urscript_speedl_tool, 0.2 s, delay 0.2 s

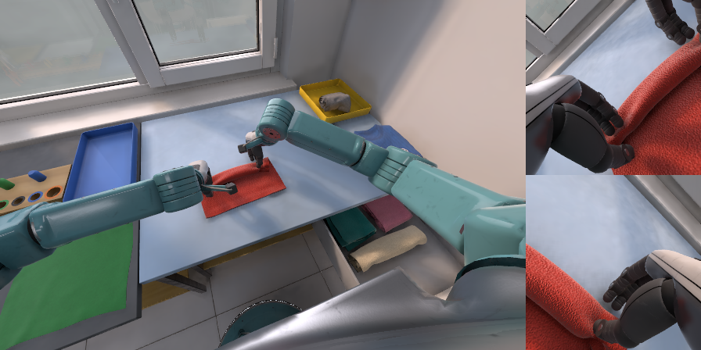R -22 474 395, 1 99 -16, -39 15 91, 24, tips 15 28 124, 21 67 125, 5 67 126. L -156 469 291, 3 100 7, 30 6 -95, 24, tips 15 -27 124, 21 -66 125, 4 -66 125. Base. Head -20 54. Camera 1206, 0 81 58, 100 0 0

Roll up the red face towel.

speedl(in_tool([0.001, -0.010, 0.001, 0.00, 0.00, 0.00]), a=5) # right
rq_move(219) # right
set_thumb([0.000, 0.000, 0.000]) # right
set_index([0.000, -0.007, 0.000]) # right
set_middle([0.002, -0.011, 0.000]) # right
speedl(in_tool([0.000, 0.000, 0.000, 0.00, 0.00, 0.00]), a=5) # left
rq_move(191) # left
set_thumb([0.000, 0.000, 0.000]) # left
set_index([0.000, 0.000, 0.000]) # left
set_middle([0.000, 0.000, 0.000]) # left
set_base([0.000, 0.000, 0.00])
set_head([0.00, 0.00])
